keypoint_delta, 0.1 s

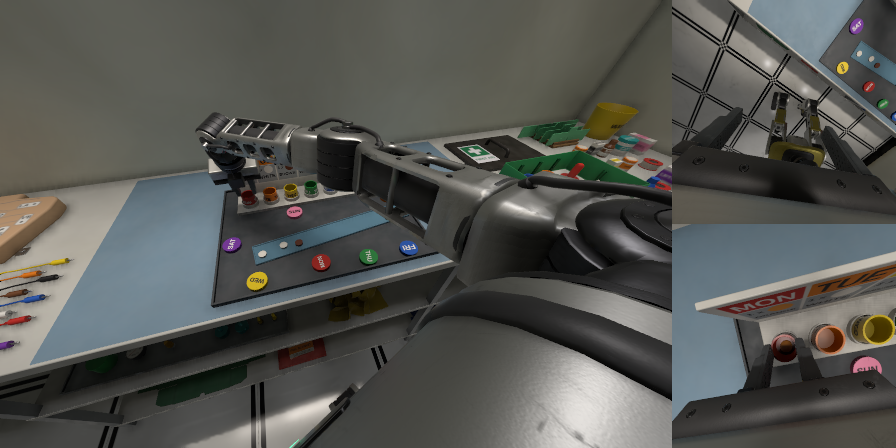R -257 392 515, -9 94 33, 96 0 26, 31. L -282 88 40, 0 100 0, 80 0 60, 110. Base. Head -37 46. Camera 461, 0 72 70, 100 0 0

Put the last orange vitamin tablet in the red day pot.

R503499496503500500494500500 L500500500 B500500500 E500500
